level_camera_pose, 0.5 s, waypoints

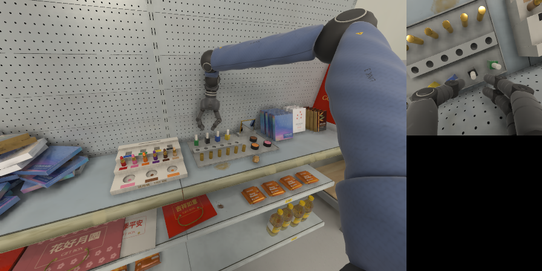R 26 337 736, -8 100 -2, -99 -8 11, 37, tips 0 -31 177, 15 29 178, -15 29 178. Base. Head -18 28. Camera 451, 0 47 88, 100 0 0
R506584434492600498401492511037t500500500i500500500m500500500 B500500500 E500500

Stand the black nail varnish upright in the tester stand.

R507594435492600498401492511019t500510500i500490500m500490500
